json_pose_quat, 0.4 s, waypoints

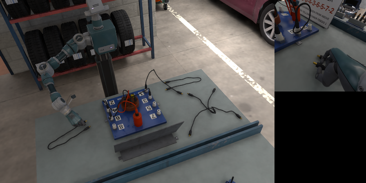R 577 -322 -1, -12 34 -93, 95 31 -1, 4, tips 18 34 107, 18 61 107, 7 45 63, -10 42 56, -22 42 51. Base. Camera 1774 -229 1283, -71 19 -68, 34 93 -9
{"arm": {"position": [0.577, -0.322, -0.001], "rotation": [0.150, -0.580, -0.794, -0.107], "gripper": 0.004, "thumb": [0.018, 0.034, 0.107], "index": [0.018, 0.061, 0.107], "middle": [0.007, 0.045, 0.063], "ring": [-0.010, 0.042, 0.056], "little": [-0.022, 0.042, 0.051]}, "base": [0.000, 0.000, 0.000]}

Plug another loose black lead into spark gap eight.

{"arm": {"position": [0.577, -0.321, -0.024], "rotation": [0.149, -0.580, -0.794, -0.107], "gripper": 0.003, "thumb": [0.018, 0.033, 0.107], "index": [0.018, 0.062, 0.108], "ring": [-0.011, 0.043, 0.056], "little": [-0.021, 0.042, 0.051]}}
